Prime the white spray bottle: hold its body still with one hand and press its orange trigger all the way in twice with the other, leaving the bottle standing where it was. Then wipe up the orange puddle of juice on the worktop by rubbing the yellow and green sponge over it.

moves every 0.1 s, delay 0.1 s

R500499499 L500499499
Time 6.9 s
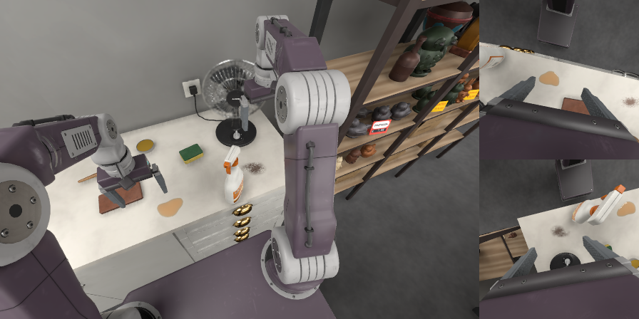C552 R519616377500600500408500461110e526548314 L429640323500600500408500461110e439543267

R500499498499501501500 L503500500499499498500
R499500497498504502500 L508502503497497496500
R498500496496508504500 L514504506495494493500
R498501495493511505500 L519505509492491490500
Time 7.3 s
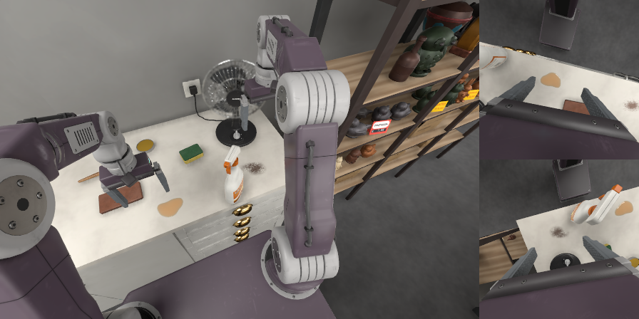C552 R519616377498600498406497465110e526549315 L431640324504600497409502458110e439544269

R498501495492514507500 L522506511491489488500
R498502494491515508500 L524506512491489487500
R498501493491515508500 L525506512491489487500
R497501493491515508500 L524505511491489487500
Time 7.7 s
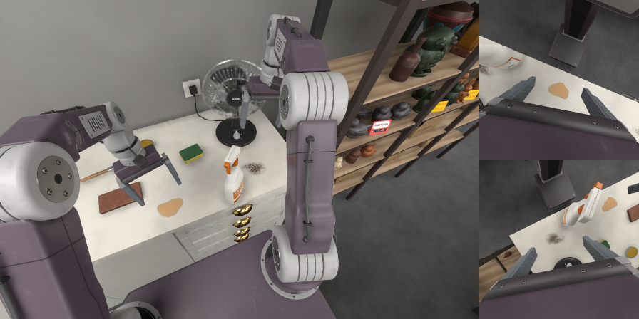C552 R518617375488599489403486482110e529552319 L440643328519597487416509446110e437550280

R497500493491516508500 L524505511491489487500
R497501494490516508500 L524505512491489487500
R496501494490515508500 L524505513491489487500
R496501495491515508500 L523505513491489487500
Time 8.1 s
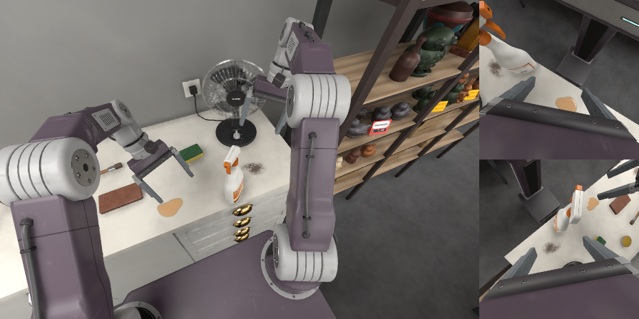C552 R517618373471593479404473511110e532555323 L451645334541588477430515430110e434560291

R497500494491515508500 L523504512491489487500
R497500494491516508500 L523504512491489487500
R497500495491516508500 L523504513491489487500
R496500495491515508500 L523504513491488487500
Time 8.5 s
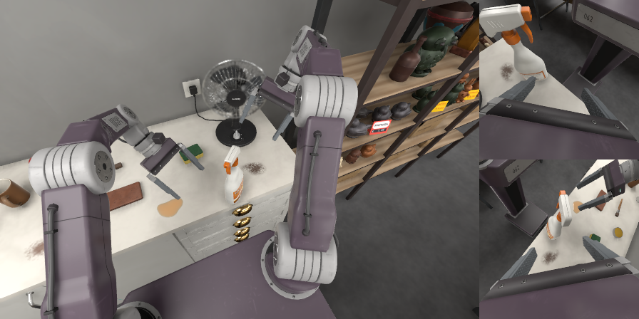C552 R515618371457587476412466533110e537557324 L460647339558577474443515419110e432571299

R496499495491515508500 L523504514491488487500
R496499495490515508500 L523503514491489487500
R497499496490515508500 L523503514491489487500
R497500496491516508500 L522503514491489487500
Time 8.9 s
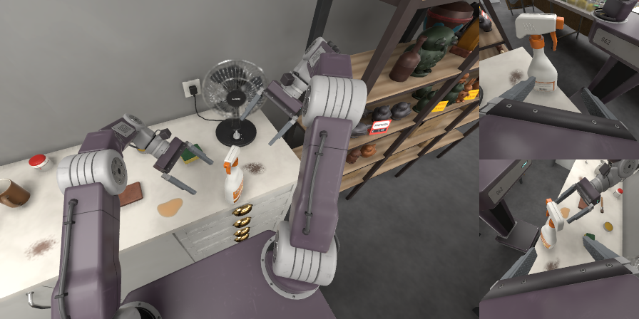C552 R514619370440576476428462559110e541557324 L471649346576559475461511408110e431583305

R497500496491516507500 L522503514491488487500
R497499496491515507500 L522503514491488487500
R497499496491515508500 L519503513492490488500
R497500497491515508500 L514502510494492491500
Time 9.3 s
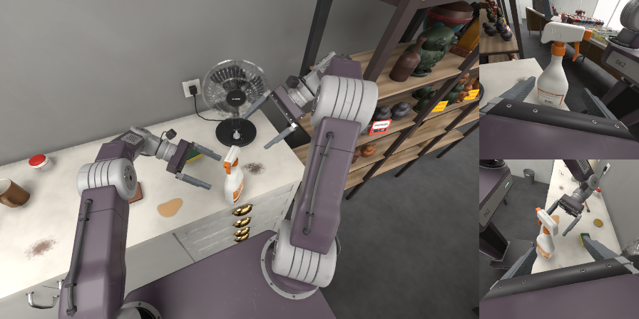C552 R513619369429568481446464576110e544557322 L480651352588543480476504403110e431594308

R497500497491515508500 L508501505497495495500
R498499497491516507500 L503500501499498498500
R498499496491516507500
R497499497491515508500
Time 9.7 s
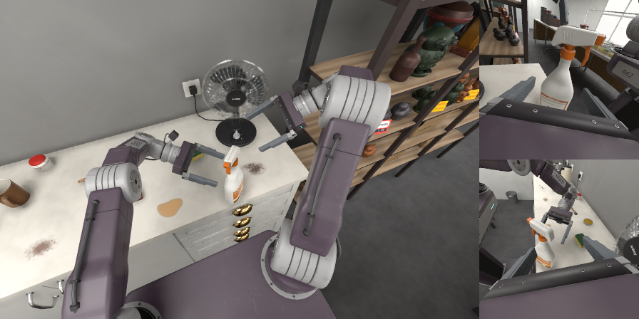C552 R512619368417555492472471592110e547555320 L484651355593534484483500401110e431599309

R497502495491515508500
R497506490491515508500
R497512481491516507500
R496519471491515507500
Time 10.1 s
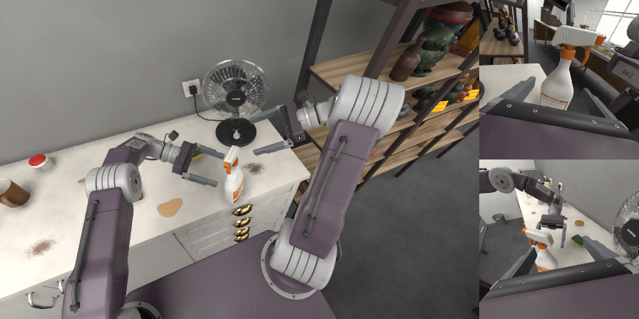C552 R511621366411546503493481598110e549553316 L484651355593534484483500401110e431600309

R496525464491515507500
R496527462491514507500
R496523468492511506500
R496517476494507504500
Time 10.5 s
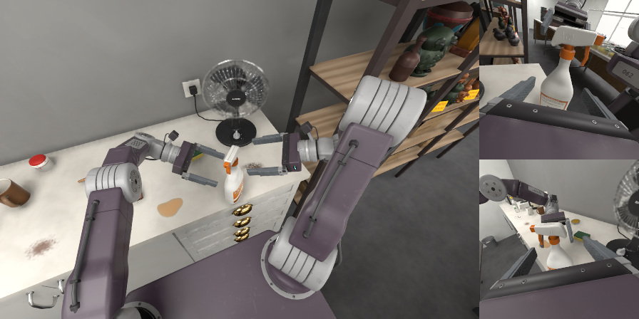C552 R509630354409537519517494598110e553551312 L484651355593534484483500401110e431600310

R497509486497504502500
R498503493
hold
hold
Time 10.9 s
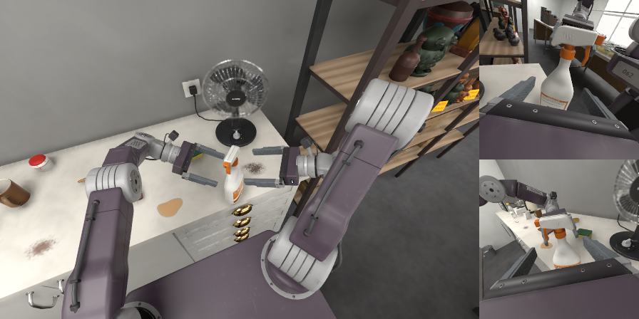C552 R508635347409534524525500597110e556553312 L484651355593534484483500401110e431600309

R500499499
hold
hold
R500499498 L500498497
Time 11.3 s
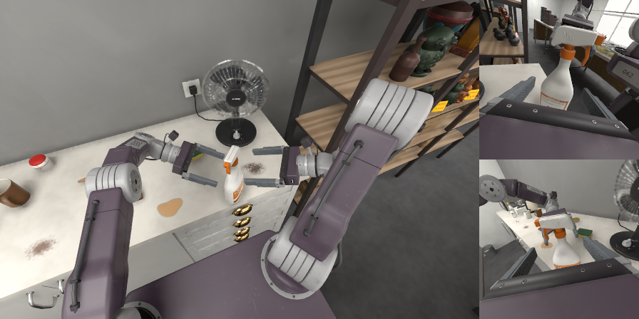C552 R508635348409534524525500597110e556553312 L484651355593534484484500401110e431600309

hold
hold
R499499498
hold
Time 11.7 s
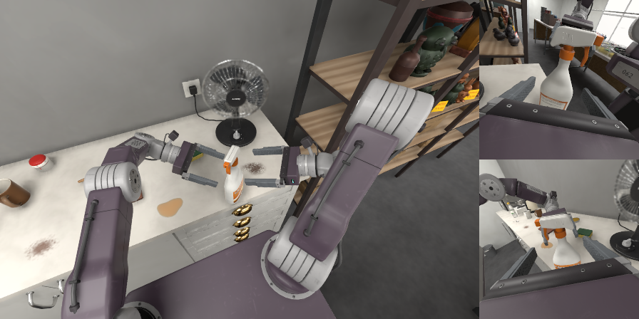C552 R508635347409534523525500597110e556553312 L484651355593534485484500401110e431599309

hold
R495501499 L504502498
R487505501 L510506497
R480508503 L517509496
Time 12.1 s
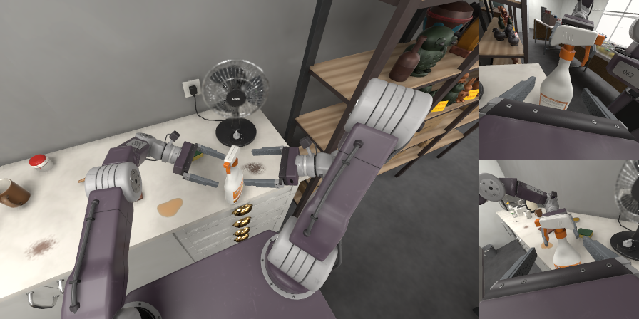C552 R508635347409534523525500597110e556553312 L484652355593534485484500401110e431599309

R474510505 L522511495
R472510505 L525511495
R473510505 L525510495
R477508504 L522507495
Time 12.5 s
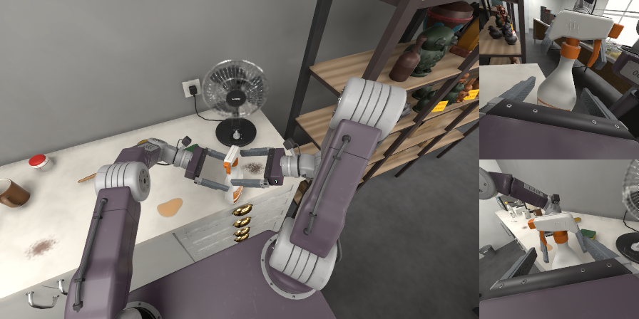C552 R498640350409534523525500597110e552555318 L493656353593534484483500401110e436599310

R481506502 L517505495
R488503501 L510503496
hold
hold
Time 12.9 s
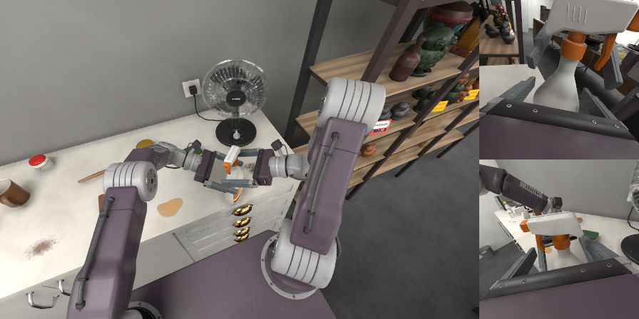C552 R490643352409534523525500597110e547557322 L501659352593534484483500401110e440599310

R500499499500501500474 L499499499500500500474
hold
hold
hold
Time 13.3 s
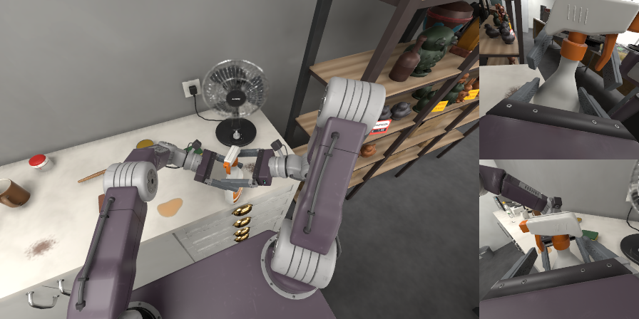C552 R490643352409534524525500597092e547557322 L501659352593534484483500401091e440599310

hold
hold
L500499499500500500490
hold
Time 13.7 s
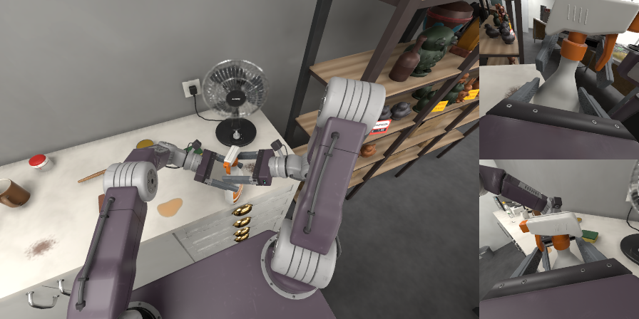C552 R490643352409534524525500597084e547557322 L501659352593534484483500401091e440599310

hold
R499499499
hold
R499499498
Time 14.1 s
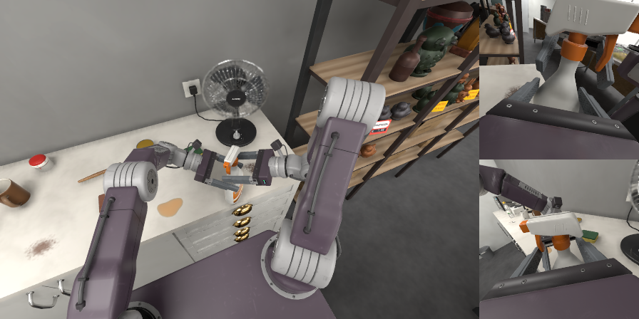C552 R490643352409534524525500597084e547557322 L501659352593534484484499401091e440599311

L499500498
hold
hold
hold
